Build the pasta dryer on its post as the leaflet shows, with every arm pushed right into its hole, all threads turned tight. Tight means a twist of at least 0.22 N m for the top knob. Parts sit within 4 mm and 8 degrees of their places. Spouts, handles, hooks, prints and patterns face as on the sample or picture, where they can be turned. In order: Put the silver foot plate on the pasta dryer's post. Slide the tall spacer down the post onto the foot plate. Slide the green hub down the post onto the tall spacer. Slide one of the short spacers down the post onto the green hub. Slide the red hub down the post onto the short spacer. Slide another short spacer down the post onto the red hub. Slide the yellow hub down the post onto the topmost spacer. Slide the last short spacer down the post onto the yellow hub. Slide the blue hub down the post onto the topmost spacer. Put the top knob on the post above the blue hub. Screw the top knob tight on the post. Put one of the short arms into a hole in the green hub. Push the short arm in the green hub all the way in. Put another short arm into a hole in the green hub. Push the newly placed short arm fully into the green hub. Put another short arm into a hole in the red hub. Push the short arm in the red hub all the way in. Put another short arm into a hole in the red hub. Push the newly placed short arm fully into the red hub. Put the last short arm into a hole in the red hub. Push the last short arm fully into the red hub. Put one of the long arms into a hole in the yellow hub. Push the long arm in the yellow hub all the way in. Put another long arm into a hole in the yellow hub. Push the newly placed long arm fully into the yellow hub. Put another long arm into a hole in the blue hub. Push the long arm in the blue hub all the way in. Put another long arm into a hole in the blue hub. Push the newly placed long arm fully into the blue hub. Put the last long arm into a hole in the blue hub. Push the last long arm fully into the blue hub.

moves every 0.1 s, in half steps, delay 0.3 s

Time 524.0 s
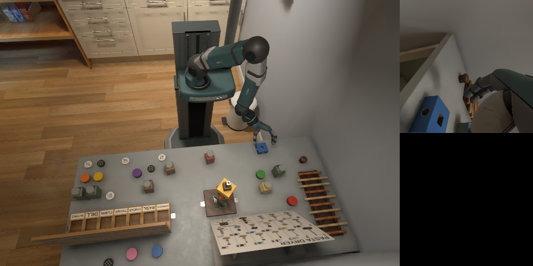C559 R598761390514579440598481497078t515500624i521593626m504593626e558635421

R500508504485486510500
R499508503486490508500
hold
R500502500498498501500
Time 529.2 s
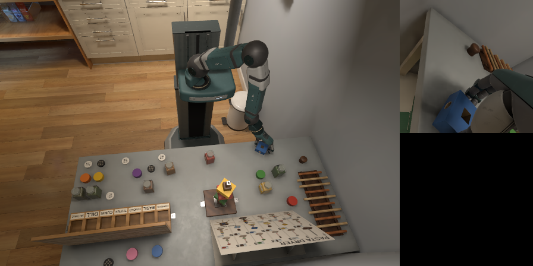C559 R599773387500599490584495446053t515511625i521579626m504580626e557636417

R497500499507510495500
hold
hold
R500500500500500500500t500505499i500496499
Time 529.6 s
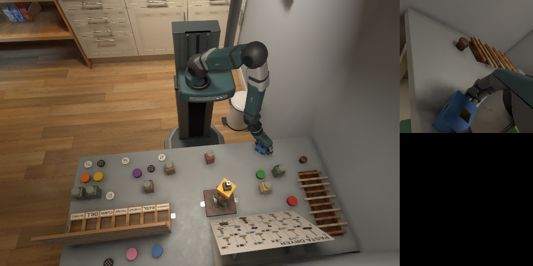C559 R599773387506600499574495433053t515511625i521580626m504580626e557637416

R500496500t500510499i499493499m500496499
R500480500t501513499i499491499m500495499
R500458500t501513499
R494442496500502500500t501514499i500491499m500494499
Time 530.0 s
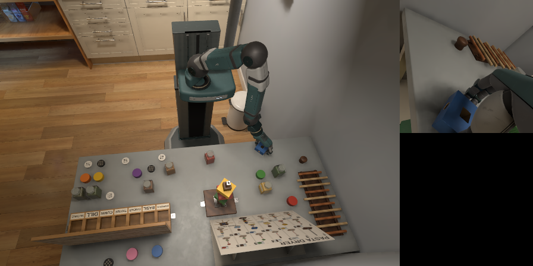C559 R599773387506600499574495432053t515512624i521579625m504580625e556637416

R485434489500504500500
R467434476500510500500
R450436464500514500500
R435434452500518500500
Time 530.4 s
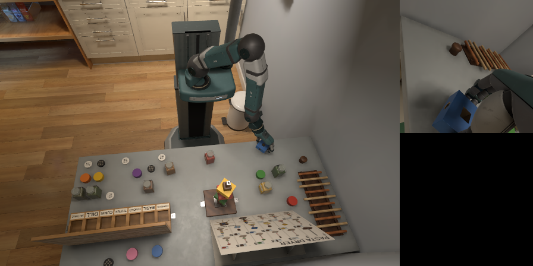C559 R598765386507600499573495432051t515513624i521579625m504579625e552631419

R428432446500522500500
R425428445500522500500
R425428443501522502500
R422428442501522502500
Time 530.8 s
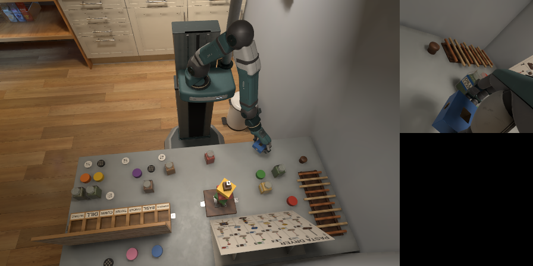C559 R587751378507600498565494424051t515513624i521579625m504579625e540621423

R422428442500524500500
R421428440500524500500
R421428440500522500500
R421428440499522503500
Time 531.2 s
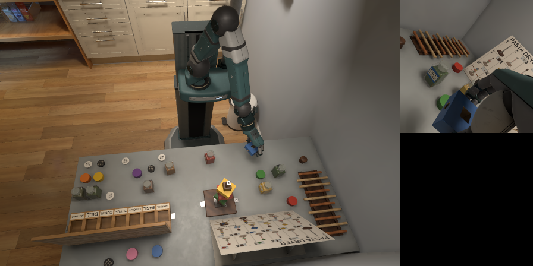C559 R573736367506600498552495415051t515513624i521579625m504579625e526612430

R422428442499522503500
R419426441500522500500
R420426443500522500500
R420428443500522500500
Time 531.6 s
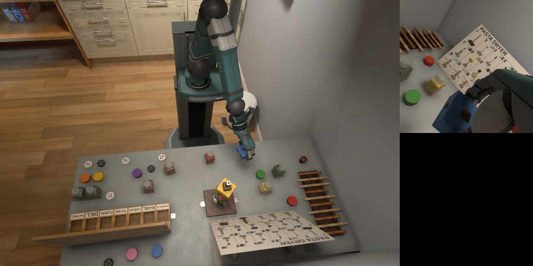C559 R560724358506600497539495408051t515513624i521579625m504579625e516608437

R422428442498520501500
R421428440499520503500
R421428440501518502500
R425430434501518502500
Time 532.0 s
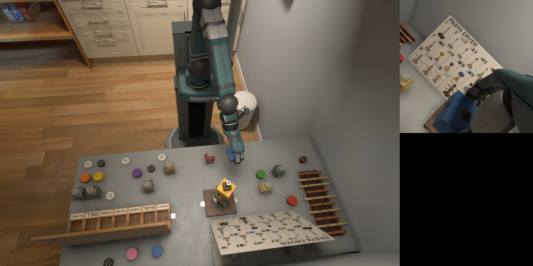C559 R542707345505600496522495403051t515513624i521579625m504579625e510606443

R434436429498516501500
R452452420498512501500
R471468415500508500500
R488486425
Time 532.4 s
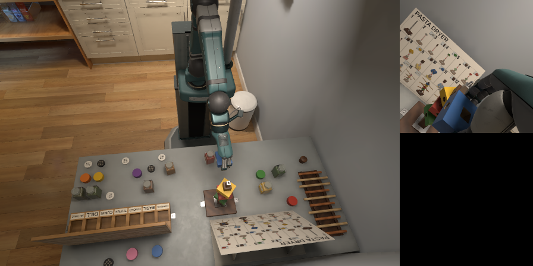C559 R528692332504600496510495401051t515513624i521579625m504579625e508606443

R499494447
R501498474
hold
R500500500
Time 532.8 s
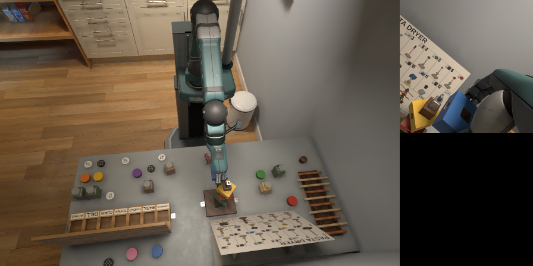C559 R523687317504600496505496400051t515513624i521579625m504579625e508608433

hold
R504500499
R519502493498496501500
R537504486498492501500
R547508482498490501500
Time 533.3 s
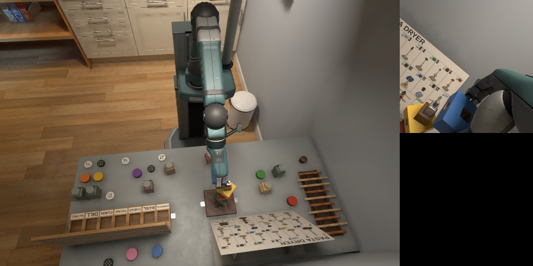C559 R523687314504600495505495400051t515513624i521579625m504579625e508609430

R544510481500492500500
R530516489500494500500
R513522495
R504526500
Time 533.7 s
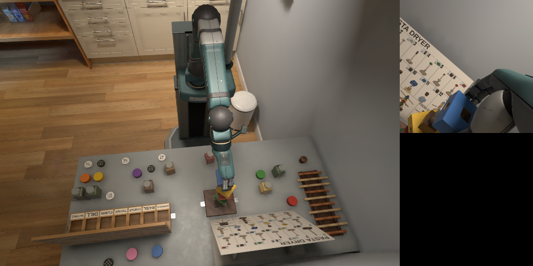C559 R529687312504600495509494401051t515513624i521579625m504579625e509611427

R500526500
R500516500
R500506500
hold
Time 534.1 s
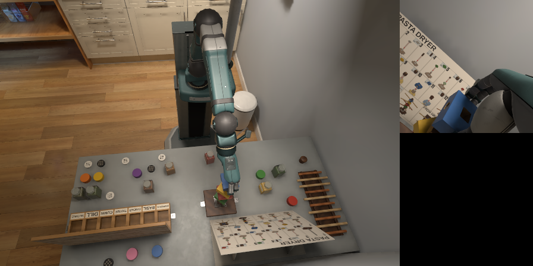C559 R533691310504600495512495401051t515513624i521579625m504579625e511612424

hold
R500502500
R500506500
R500508500
R500510500
